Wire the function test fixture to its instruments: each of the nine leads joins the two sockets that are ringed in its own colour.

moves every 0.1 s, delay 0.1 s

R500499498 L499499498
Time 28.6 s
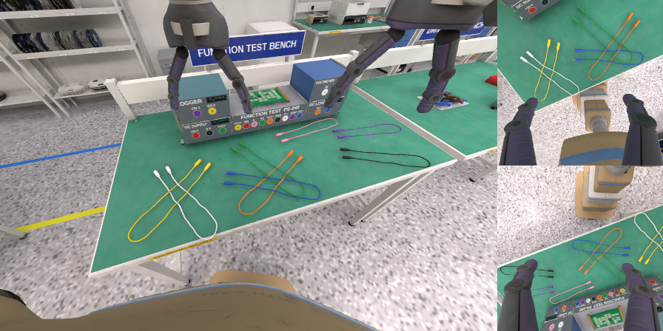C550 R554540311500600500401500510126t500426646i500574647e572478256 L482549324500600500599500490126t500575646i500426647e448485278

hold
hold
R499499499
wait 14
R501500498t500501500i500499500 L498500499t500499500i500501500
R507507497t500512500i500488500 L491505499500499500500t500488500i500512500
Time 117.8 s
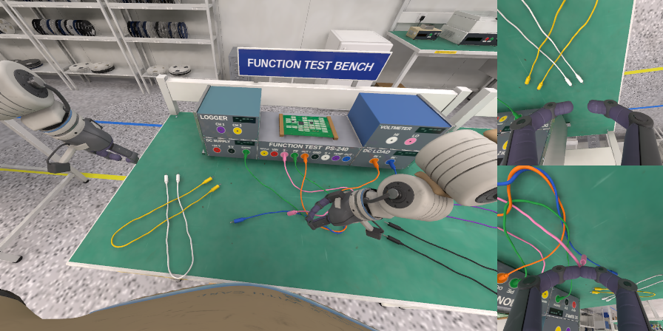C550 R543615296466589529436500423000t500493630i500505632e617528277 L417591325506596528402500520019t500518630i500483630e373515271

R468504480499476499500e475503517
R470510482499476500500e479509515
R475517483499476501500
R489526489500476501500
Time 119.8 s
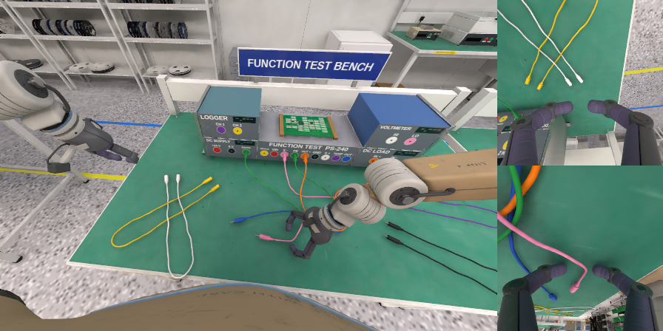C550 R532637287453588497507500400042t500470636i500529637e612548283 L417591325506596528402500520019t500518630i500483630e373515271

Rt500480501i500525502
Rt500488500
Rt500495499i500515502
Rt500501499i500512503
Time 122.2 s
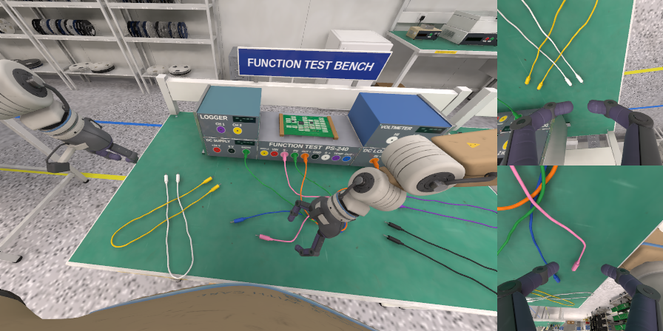C550 R532623286454589496507499400061t500461640i500539640e614537281 L417590324506596528402500520019t500518630i500483630e373515271

R491483499500501500500t500511491
R481487499500507500500t500510491i500490492
R472495499500513500500i500493497
R466504499501517500500t500502498i500494499
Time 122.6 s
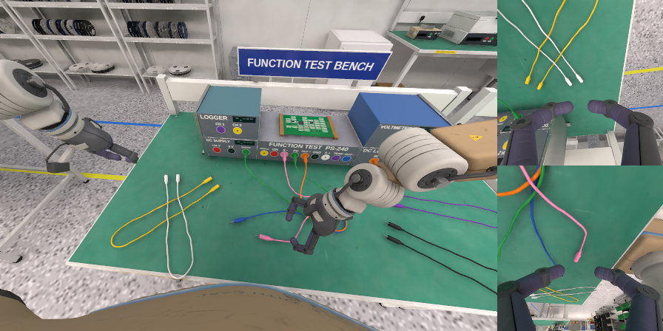C550 R527619287454589499501499400038t500472631i500527631e610534283 L417590324506596528402500520019t500518630i500483630e373515271

R466509499501517500500t500502500i500495500
R475514498501513500500t500505500i500495500e467511515
R487515498500507500500t500506500i500495500e480511509
R496509499500503501500
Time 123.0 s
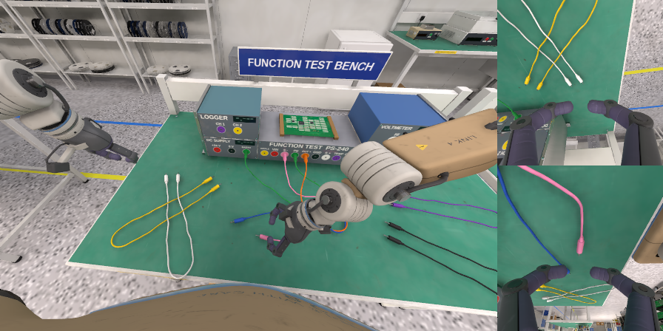C550 R515624287455589509480500402028t500475630i500520631e596537291 L417590324506596528402500520019t500518630i500483630e373515271

Rt500503500
R502499499t500503500
Rt500503500
R501501498t500500499i500497499
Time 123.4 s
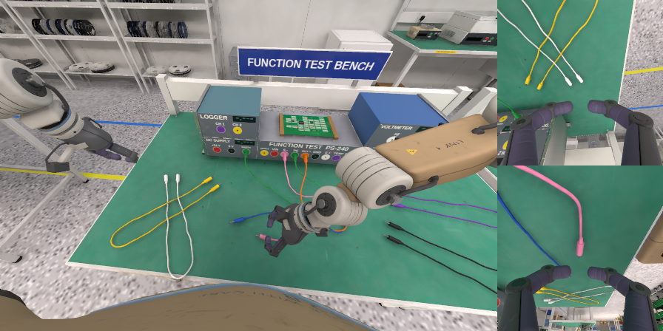C550 R514625287455589509479499402021t500480630i500518630e594539291 L417590324506596528402500520019t500518630i500483630e373515271

R500510499500502500500t500501500i500500501
R501519499500504500500t500502499i500496498
R501524499500504500500t500502500i500501500
R501524498501503500500
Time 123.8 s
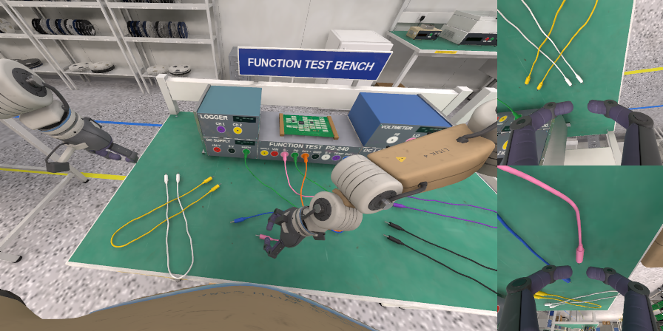C550 R514631287455589511475499403017t500482629i500515630e594543292 L417590324506596528402500520019t500518630i500483630e373515271

R501520498501502500500t500500501i500502501
R501513499
R501506499
R501501499
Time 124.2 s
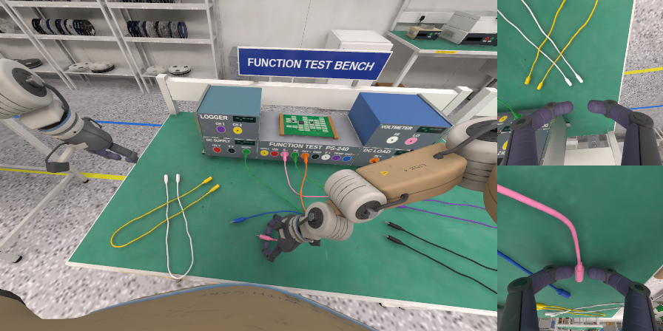C550 R514638287455589512473500404018t500482630i500517630e594551291 L417590324506596528402500520019t500518630i500483630e373515271

hold
Rt500499501i500501501
Rt500504501i500496501
hold
Rt500504501i500496501
Rt500503501i500496501
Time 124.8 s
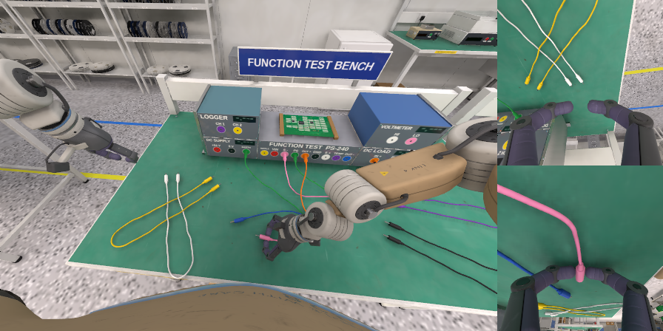C550 R514638287455589512473500404011t500486630i500514630e594551291 L417590324506596528402500520019t500518630i500483630e373515271

Rt500501499i500495498
Rt500508494i500485490
Rt500514489i500476482
Rt500516489i500475481
Rt500517489i500473481
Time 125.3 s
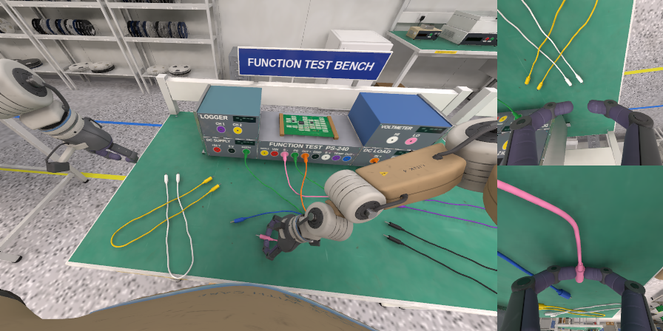C550 R514638287455589512473500404007t500488628i500512629e594551291 L417590324506596528402500520019t500518630i500483630e373515271

R501499498t500517489
hold
hold
R501499499
R501498499
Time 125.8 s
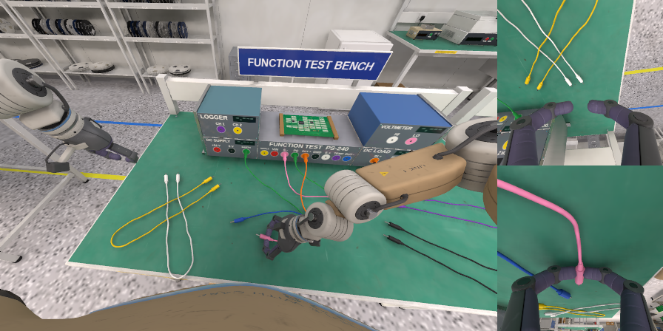C550 R514638287455589512473500404006t500488629i500511629e594551291 L417590324506596528402500520019t500518630i500483630e373515271

R501495499
R501487499t500514491i500477484
R501477499500501500500t500511494i500482489
R503464500498506499500t500507496i500487493e496463504
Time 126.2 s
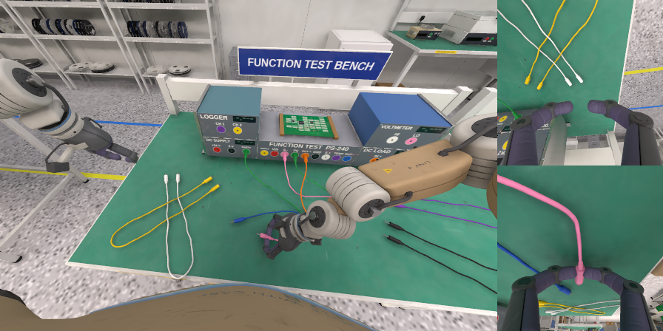C550 R514635287455589512473500404006t500488629i500511630e594550291 L417590324506596528402500520019t500518630i500483630e373515271

R507451501497511498500
R515444504497514497500t500510494i500485490
R524439508497516496500t500512493i500482488
R534441515496518496500t500514491i500479485
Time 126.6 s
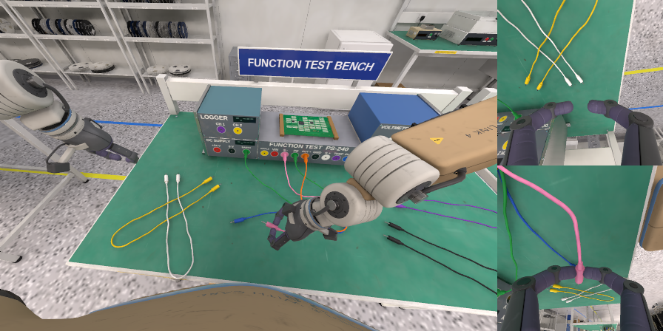C550 R519615289460590516458498409006t500488629i500511630e593531291 L417590324506596528402500520019t500518630i500483630e373515271

R541446521496518496500t500515490i500477483e534454468
R550456521497518497500t500517488i500475480e541468463
R557465519498518498500t500518487i500473479e544481460
R563479515498518498500t500519487i500472479
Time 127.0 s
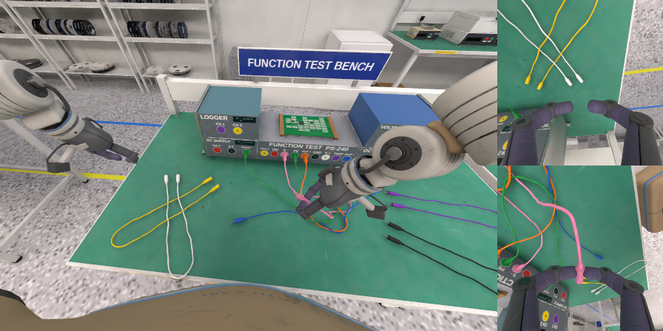C550 R537595297469593521436496424006t500488629i500511630e607512278 L417590324506596528402500520019t500518630i500483630e373515271

R566490512498518497500
R567498513498518497500
R567503516499518498500
R567506518500519498500
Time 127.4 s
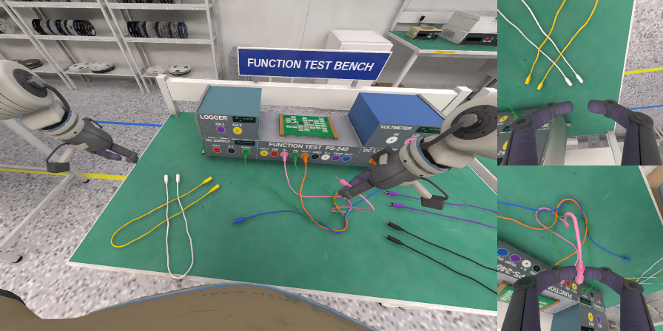C550 R564592303478594526418496442006t500489630i500511630e624513262 L417590325506596528402500520019t500518630i500483630e373515271

R567506519500519497500e520514476
R567505520500519497500e516512479
R567505521501519498500e513513482
R565505520502518498500e510513486
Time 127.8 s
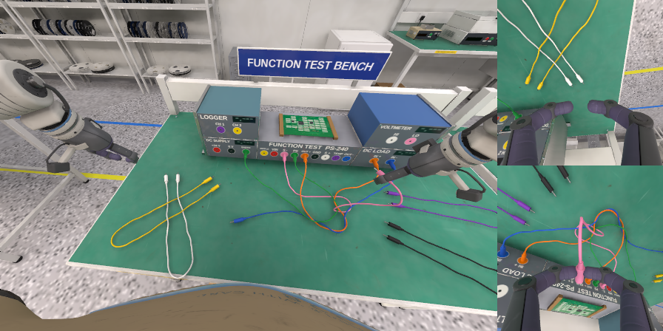C550 R592594312487594530406497466006t500489630i500511630e634520251 L417590325506596528402500520019t500518630i500483630e373515271

R567505520502518498500e507511490
R565505520502518498500e504507495
R564506522503518498500
R556507524503517499500
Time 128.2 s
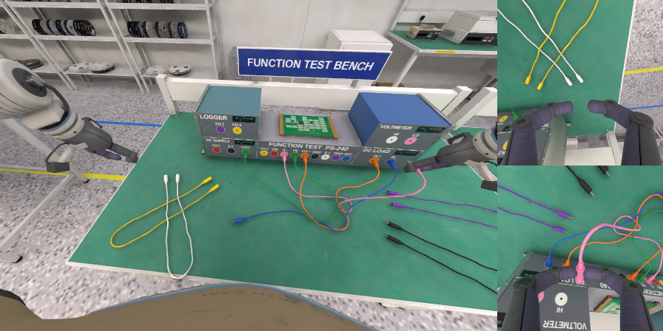C550 R619596321496594534400499491006t500489630i500511630e637525246 L417590325506596528402500520019t500518630i500483630e373515271

R546508526503515499500
R528507525503510498500
R514507523502506498500
R505504514
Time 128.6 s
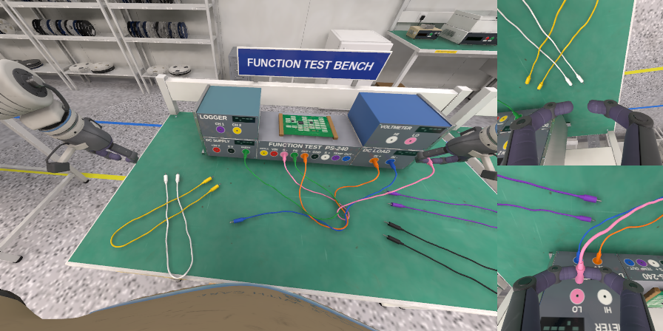C550 R634600330502593537400499508006t500489630i500511630e636527251 L417590325506596528402500520019t500518630i500483630e372515271

Rt500515489i500475482
Rt500513492i500479486
Rt500509494i500484490
Rt500508495i500485491
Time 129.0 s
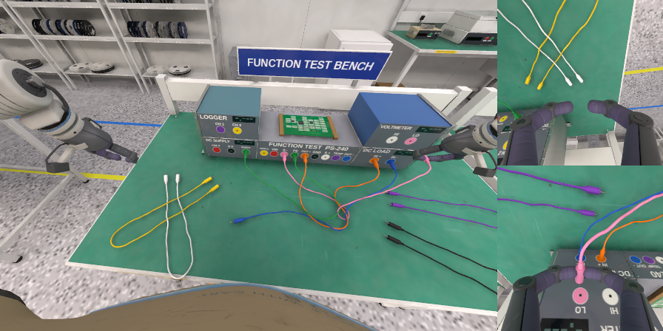C550 R636601334504593538401500510006t500488630i500511631e634527254 L417590324506596528402500520019t500518630i500483630e372515271

hold
R499498499
hold
R499498499
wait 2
R499497508497498500500
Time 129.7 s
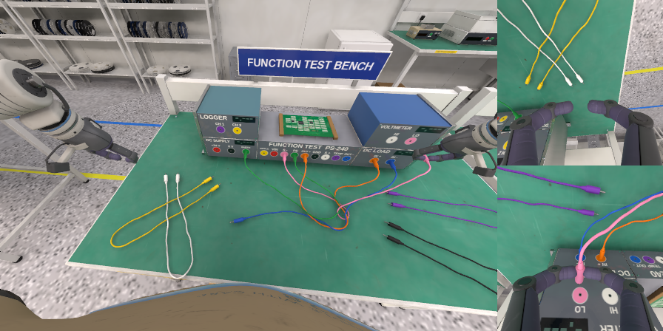C550 R636601334504592538401500510006t500488630i500511631e634527254 L417590324506596528402500520019t500518630i500483630e373515271

R499495516495497500500
R499496519496497500500
R500498516
R501499512
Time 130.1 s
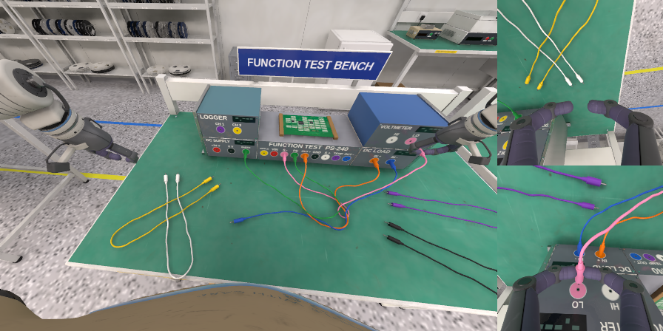C550 R636600340502594533400500507006t500488630i500511631e629525262 L417590324506596528402500520019t500518630i500483630e373515270

R501500509
R501500508
R500500508
R500499506
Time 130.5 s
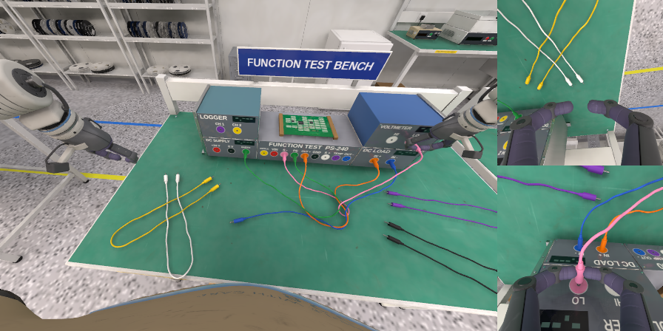C550 R636601345502594533400500507006t500488630i500511631e625526268 L417590324506596528402500520019t500518630i500483630e372515270

R500498505
R500498504t500510494i500484490
R500498504t500512492i500481487
R500498505t500513491i500478485
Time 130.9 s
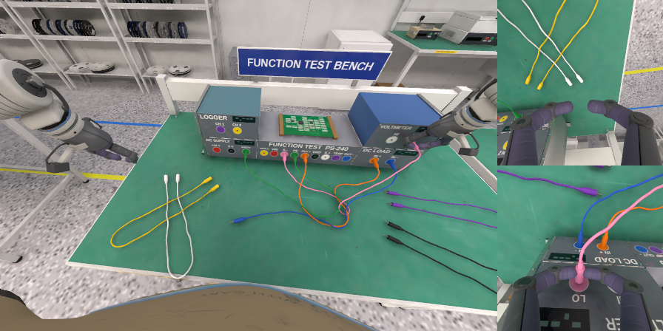C550 R636601347502594533400500507006t500488630i500511631e623526271 L417590324506596528402500520019t500518630i500483630e373515271

R500498505501500500500t500515489i500476482
R500498505t500517488i500474480
R500498505t500518486i500472477
R500498505
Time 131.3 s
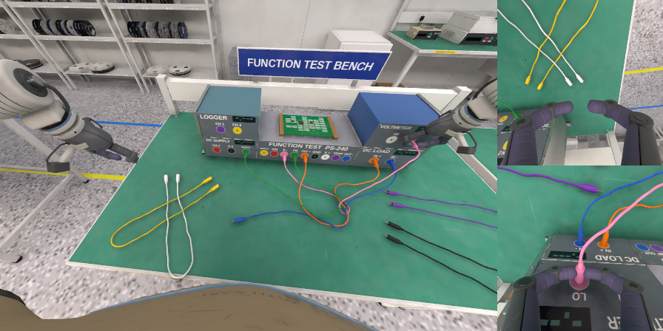C550 R637601349502594533400500507006t500488630i500511630e621527273 L417590325506596528402500520019t500518630i500483630e373515271

R500497506t500518487
R500497507
R500498508
hold
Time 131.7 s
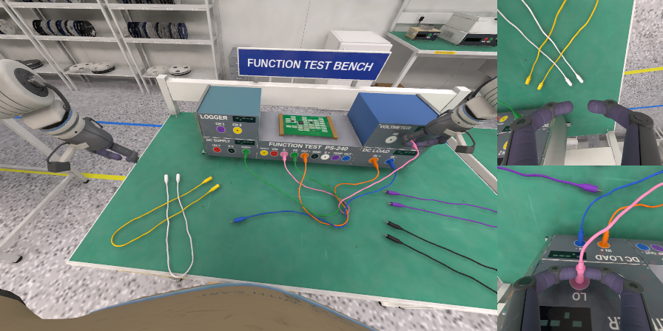C550 R637601350502594533400500507006t500489629i500512630e620527275 L417590325506596528402500520019t500518630i500483630e373515272

R500499507
R500498505
R500498502
R500497502
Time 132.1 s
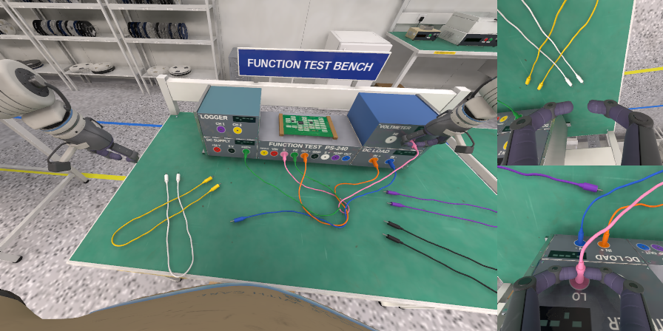C550 R637601350502594533400500507006t500489629i500512630e620527275 L417590325506596528402500520019t500518630i500483630e373515272

hold
hold
R501498501t500514490i500477484
R502499499500500500500t500505497i500491496
Rt500499500i500501500
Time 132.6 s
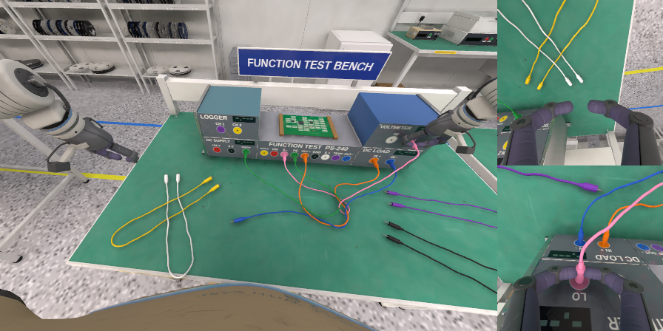C550 R637601349502594533400500507006t500489629i500512630e621527273 L417590325506596528402500520019t500518630i500483630e373515271

R502498498t500496500i500503500
R501496498t500494500i500504500
R500494496t500494501i500504500
R498491490t500497501i500504500
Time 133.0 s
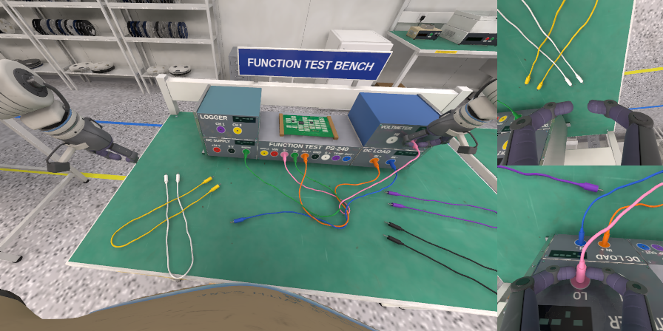C550 R637601349502594533400500507013t500485629i500515631e621527272 L417590325506596528402500520019t500518630i500483630e373515271

R493490482500498500500i500502500
R483488474498492500500
R472488468496485500500
R458493469496481500500i500499500
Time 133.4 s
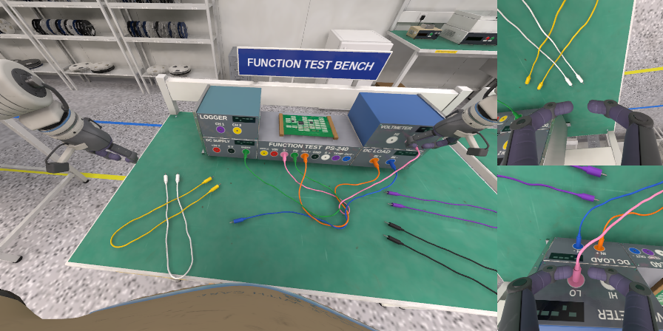C550 R634597342501595533400500502019t500482630i500518631e626524266 L417590324506596528402500520019t500518630i500483630e372515270

R447500474495479500500
R440505479495477500500
R438507482496477500500
R438508483496477501500
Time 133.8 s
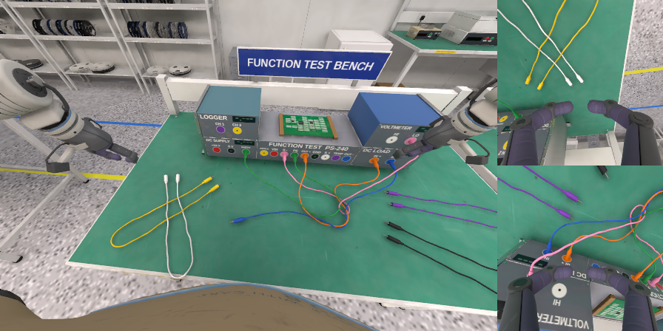C550 R613597332494596526404501473019t500482630i500517631e629522261 L417590324506596528402500520019t500518630i500483630e373515271

R439508483496477502500
R438508482497477503500
R438508483498477503500e484497518
R439508483498477503500
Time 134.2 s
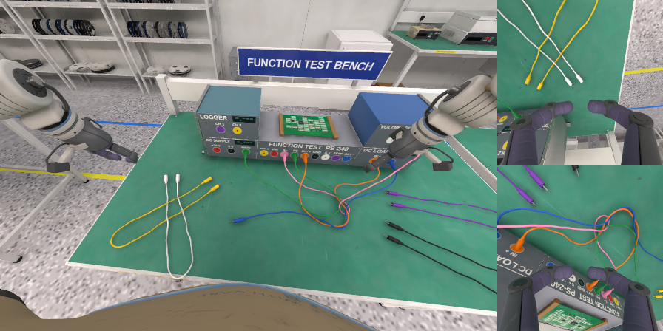C550 R588600325485597519417498444018t500482630i500517631e625522266 L417590324506596528402500520019t500518630i500483630e373515271

R440507483498477503500
R438508482499477504500
R438508483500477504500
R439508483500478505500
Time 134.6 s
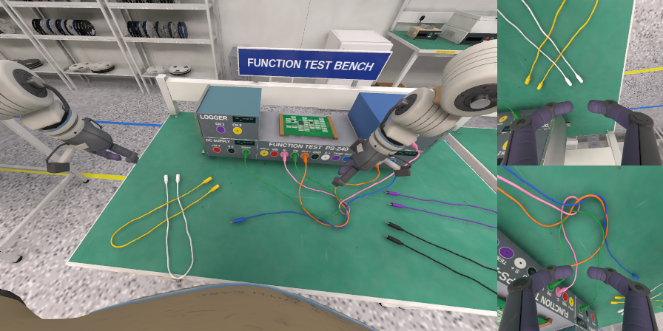C550 R565604319478597511437495423018t500482630i500517631e617522275 L417590324506596528402500520019t500518630i500483630e373515271

R441508483500478505500
R441508483501478506500e467506521
R441508484502478506500
R440508483502478506500
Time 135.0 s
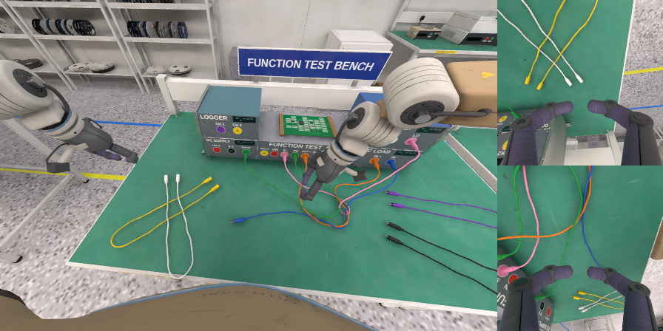C550 R536608311469595502469492405018t500482630i500517631e604524285 L417590324506596528402500520019t500518630i500483630e373515271

R439508483503478507500
R443509484503479507500
R444512484503480508500
R454519487503482507500
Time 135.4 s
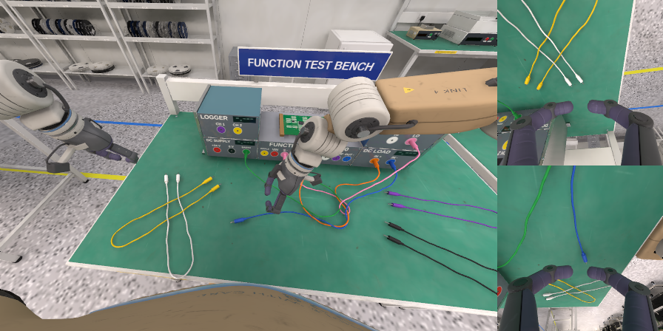C550 R511612305462592494501494400018t500482630i500517631e587529292 L417590324506596528402500520019t500518630i500483630e373515271

R466524490503485506500
R482525494503490505500e484517503
R494523497502494503500e492514503
R500513499
